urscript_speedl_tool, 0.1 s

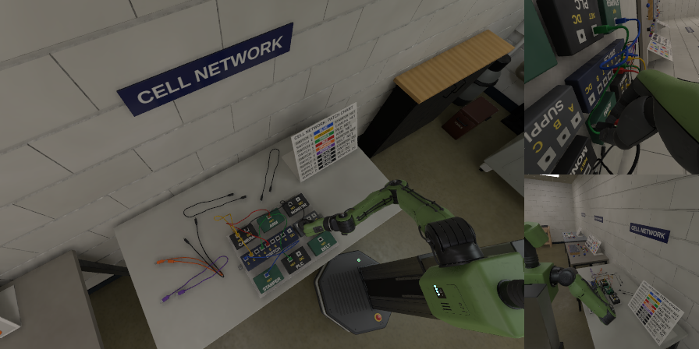R 212 1163 290, -41 70 58, -78 4 -62, 2, tips 16 34 125, 16 57 125, 7 45 63, -10 43 56. Base. Camera 2116, 2 91 42, 100 -2 0

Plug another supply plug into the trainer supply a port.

speedl(in_tool([0.042, 0.004, 0.035, 0.01, 0.03, -0.01]), a=5)
rq_move(255)
set_thumb([0.000, 0.000, 0.000])
set_index([0.000, 0.000, 0.000])
set_middle([0.000, 0.000, 0.000])
set_ring([0.000, 0.000, 0.000])
set_base([0.000, 0.000, 0.00])
